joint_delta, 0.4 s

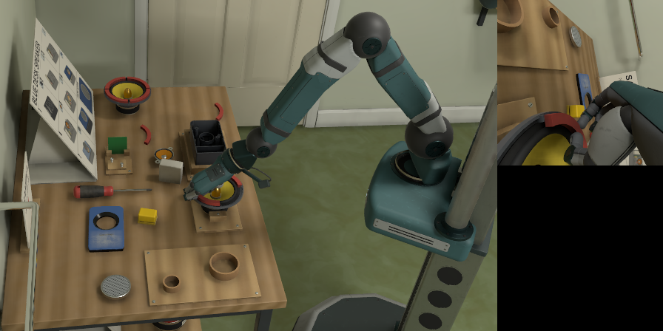R joints -28 32 121 -20 -41, 554 251 71, 42 -22 -88, 51 86 3, 2, tips 17 32 106, 19 55 108, 7 44 71. Torso joints 613. Base. Camera 47 1464 1278, 23 -74 -64, -92 -38 10

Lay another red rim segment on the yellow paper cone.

R500501505483489499t501500500i500499499m500500500 B500500500
